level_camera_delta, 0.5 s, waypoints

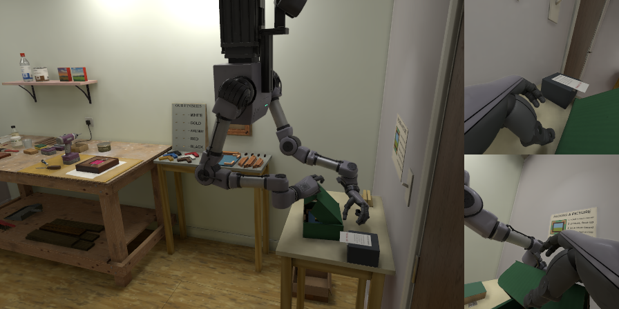R 330 611 1302, 47 56 68, 71 -70 9, 84, tips 15 -3 124, 25 96 125, 5 96 125, -11 40 66, -27 37 59. L 502 748 1254, -48 72 -50, -61 14 78, 52, tips 15 -13 124, 24 -80 125, 5 -80 125, -11 -40 66, -27 -38 60. Base. Camera 811, -1 32 95, 100 4 0

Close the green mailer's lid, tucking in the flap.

R514510498493512505511t499494499i500504500m500505500r500500500l500500499 L492500504500500500499t500500500i500500500m500500500r500500500l500500499 B500500500
